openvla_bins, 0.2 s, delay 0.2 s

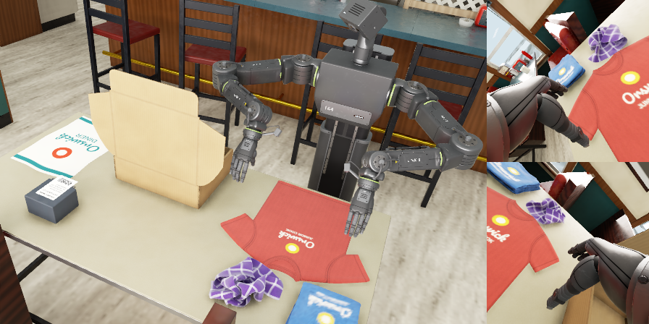R 12 32 1452, -5 79 61, -43 54 -72, 81, tips 13 -10 103, 18 89 104, 3 90 105, -11 90 102, -24 88 86. L 335 186 1320, -9 81 58, 40 -50 77, 81, tips 13 10 103, 18 -89 104, 3 -90 105, -11 -90 102, -24 -88 86. Base. Camera 1031, 9 -81 -58

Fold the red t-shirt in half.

129 129 128 128 128 129 255 128 128 128 128 128 128 128 128 128 128 128 128 128 128 128 128 128 128 128 128 128 255 128 128 128 128 128 128 128 128 128 128 128 128 128 128 128 128 128 128
